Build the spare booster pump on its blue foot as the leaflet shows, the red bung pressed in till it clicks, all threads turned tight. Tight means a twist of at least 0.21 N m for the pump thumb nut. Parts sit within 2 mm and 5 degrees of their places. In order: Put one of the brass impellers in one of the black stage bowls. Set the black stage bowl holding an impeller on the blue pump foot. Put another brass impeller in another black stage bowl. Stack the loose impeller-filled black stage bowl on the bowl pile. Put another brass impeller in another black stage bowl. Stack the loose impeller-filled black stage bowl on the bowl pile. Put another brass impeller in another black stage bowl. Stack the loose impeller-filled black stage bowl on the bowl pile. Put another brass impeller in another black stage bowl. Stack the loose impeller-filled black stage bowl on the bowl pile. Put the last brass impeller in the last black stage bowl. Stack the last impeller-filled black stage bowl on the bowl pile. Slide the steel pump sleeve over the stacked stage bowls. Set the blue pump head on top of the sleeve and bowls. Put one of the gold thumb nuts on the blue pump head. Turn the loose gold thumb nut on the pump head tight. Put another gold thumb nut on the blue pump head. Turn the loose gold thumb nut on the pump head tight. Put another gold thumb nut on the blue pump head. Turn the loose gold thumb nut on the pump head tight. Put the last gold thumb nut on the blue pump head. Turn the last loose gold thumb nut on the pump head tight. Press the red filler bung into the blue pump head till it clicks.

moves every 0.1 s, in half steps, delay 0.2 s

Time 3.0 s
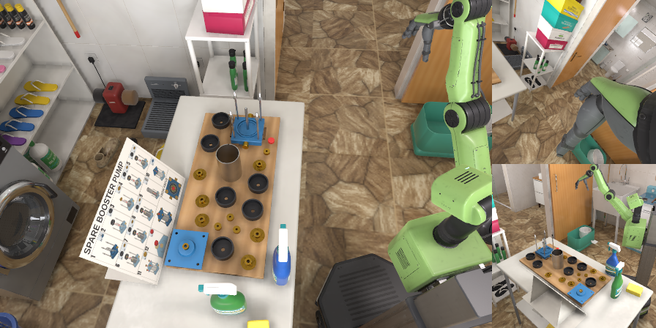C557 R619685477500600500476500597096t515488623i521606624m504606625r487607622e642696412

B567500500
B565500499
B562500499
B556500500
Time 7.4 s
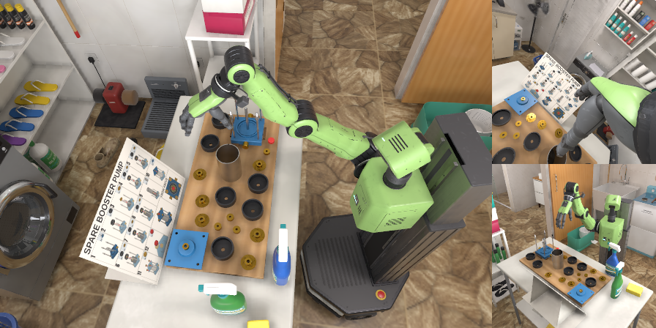C557 R460685399500600500401500489096t515488623i521606624m504606625r487607622e526695414

hold
hold
hold
Rm500499500
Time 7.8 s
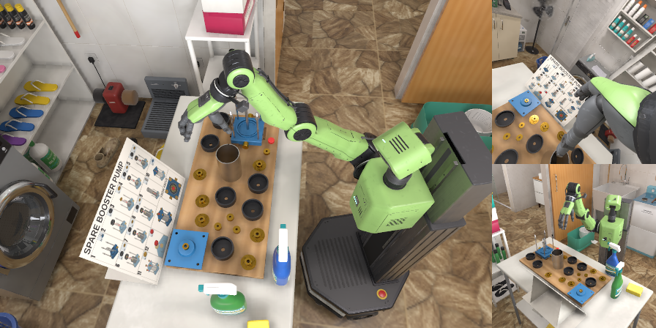C557 R460685396500600500401500487096t515488623i521606624m504606625r487607622e524696411

Ri498500500m500488501r500494501
Ri496500500m500457488r500467498
Ri495500500m502442464r502438474
Rm502455454r502444453
Ri498500500m502479465r504469450
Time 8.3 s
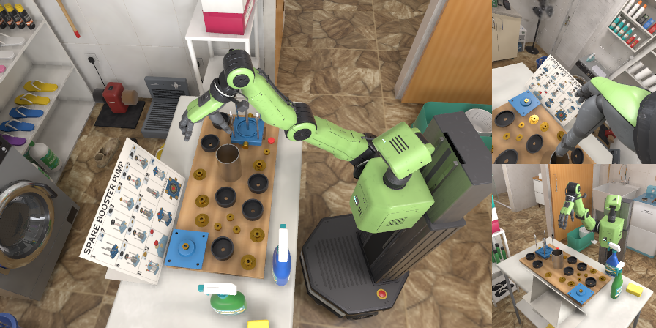C557 R460685396500600500401500487095t515488623i519606624m504590625r487596623e524696411

Rr502492472
R499500498m500498493
Rm500500495r500500495
R502494499t500507501i500493501
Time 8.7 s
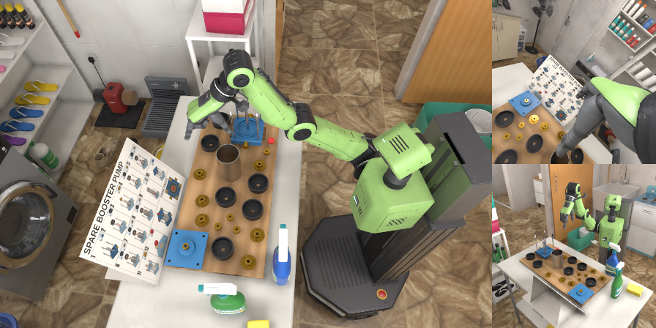C557 R460685396500600500401500487072t515488623i516605624m506544579r490540571e524696411

R503482501500500504500t500512501i500489501
R507468501498502510500t500513501i500488501
R512456501497502513500t500513500i500487500
R512456501497502513500t500513500i500486500e546458506
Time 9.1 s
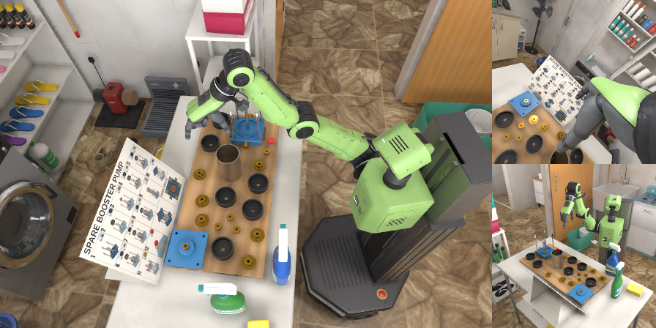C557 R460684396499600500401499487062t515494624i516598625m506544574r490540567e527693411

R512466501498502510500t500513500i500487500e548460507
R507480501499502507500t500513500i500487500e550462506
Rt500511500i500489500e533476503
Rt500509500i500495500
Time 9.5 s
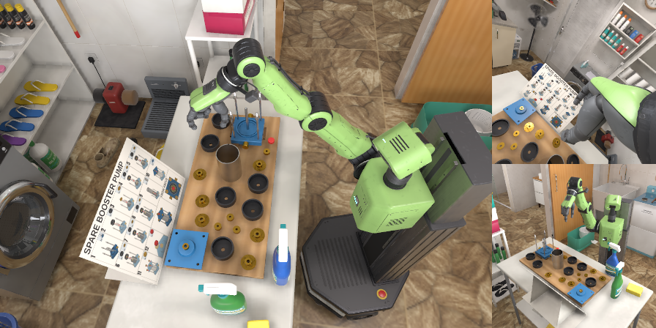C557 R463675396491600498401491488038t515510624i516582625m506544574r490540566e535686413

R497500499t500501500i499496500
Rt500502500
Ri500497500
Rt500511498i501489498m500500498r500500498
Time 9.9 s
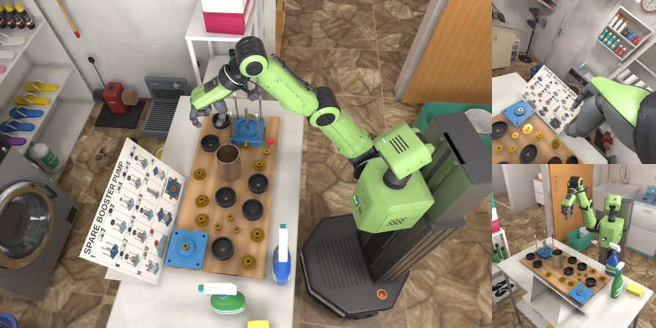C557 R463674396489599498401489489023t515520624i515572625m506544574r490540566e539683413

R500498500t500503500i500497500m501500500r500500499
R500492500500500500500t500499500i500502500m500500501e505490502
R500484500t500496501i499506501r500500501e509478500
R502472499e504470500
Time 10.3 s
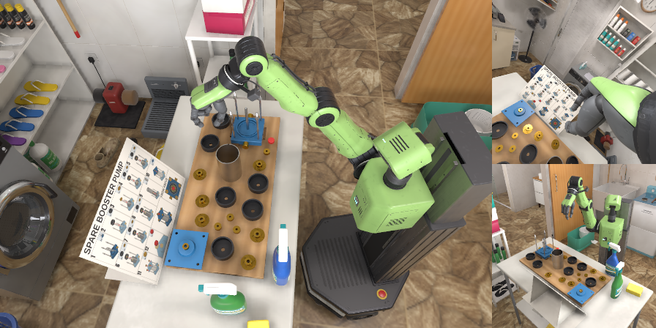C557 R463674396489599498401489489012t515527624i516565624m506543573r490540565e538683413

R500466500e500466500
R497458499e496464500
R497452499e484468499
R500444500e481468498
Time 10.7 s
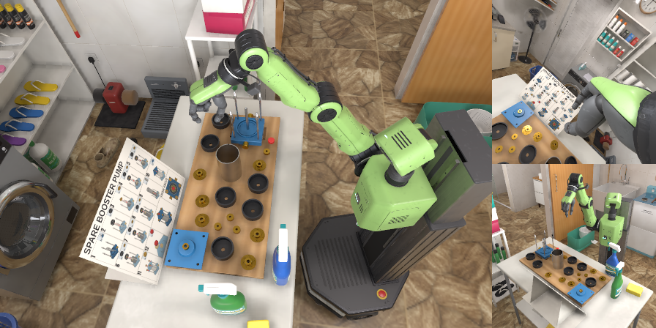C557 R463668396489599498401489489019t515523624i515571625m506543575r490540566e539675413

R500444500e490462498
R500450500e498458501
R499450498e500456500
R497452499e500456500
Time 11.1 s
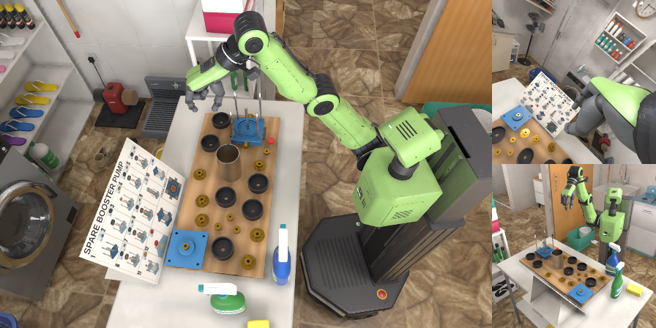C557 R463657396488599498401488488019t515523624i515571625m506543575r490540566e536667413

R497452499e502454499
R497450499e503454501
R500448500e502454499
R499450498e500456500
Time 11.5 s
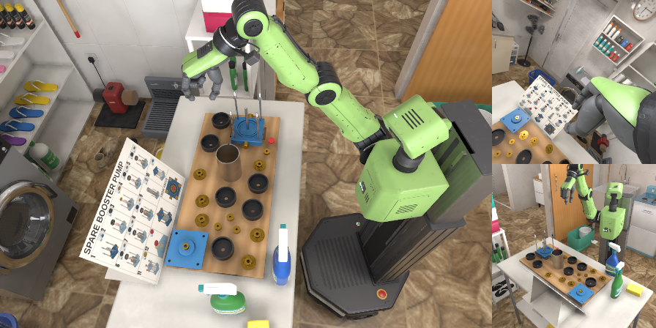C557 R463648396488599498401488488019t515523624i515571625m506543575r490540566e536660413

R497452499e500456500
R497452499e500456500
R497452499e501454502
R497452499e502454499
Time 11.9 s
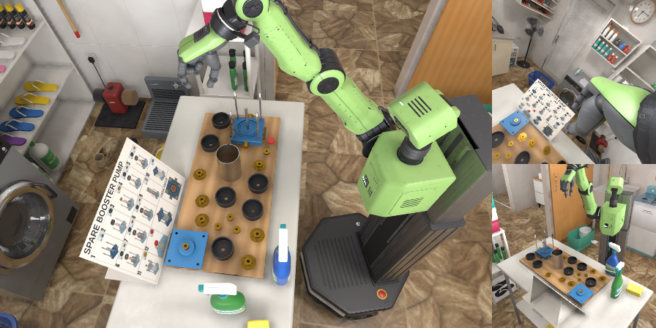C557 R463638396488599498401488489019t515523624i515571625m506543575r490540566e536650413

R498450501e500454500
R500452500e500454500
R497454499e500456500
R497452499e502454499
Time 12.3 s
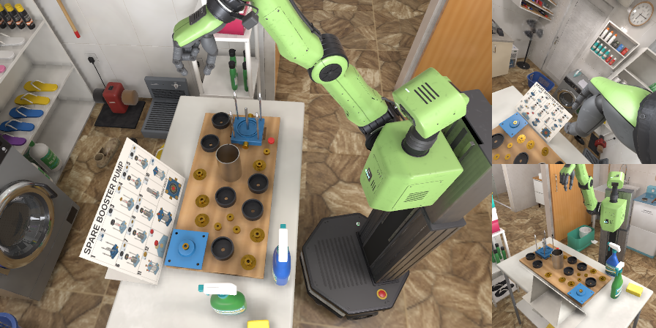C557 R463628396488599498401488488019t515523624i515571625m506543575r490540566e536640413

R499450498e502454499
R499450498e502454499
R499452498e500456500
R497456499e503454501
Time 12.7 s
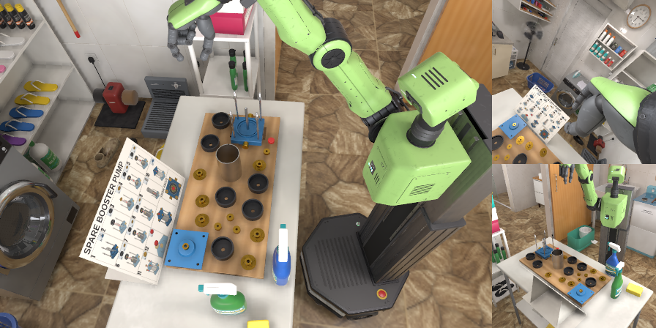C557 R463617396488599498401488489019t515523624i515571625m506543575r490540566e536627413

R497464499e524438503
R498474501e524450503
R503484501e510476502
R500494500e500496500
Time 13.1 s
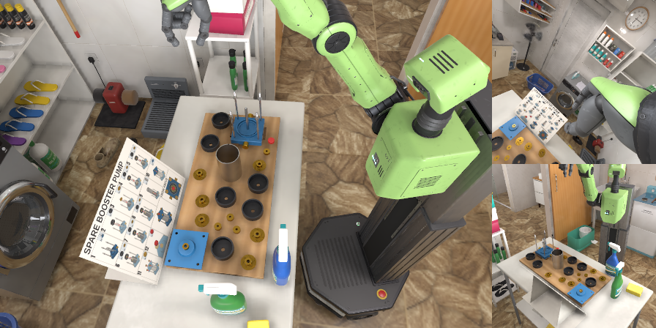C557 R462609396489599498401489489019t515523624i515571625m506543575r490540566e538618413

hold
hold
hold
hold
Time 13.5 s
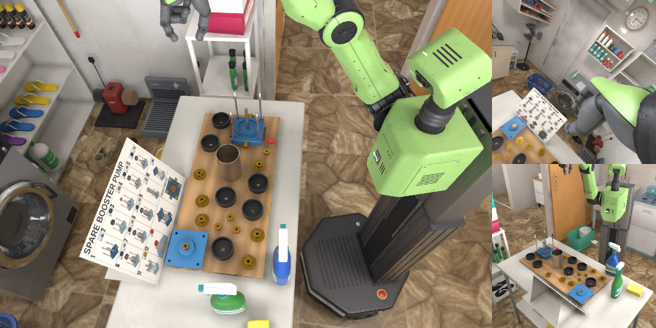C557 R462607396489599498401489489019t515523624i515571625m506543575r490540566e539615413

R489510496
R470524493502498499500e473522496
R446544487502496499500e438550489
R430562482502496499500e436558488
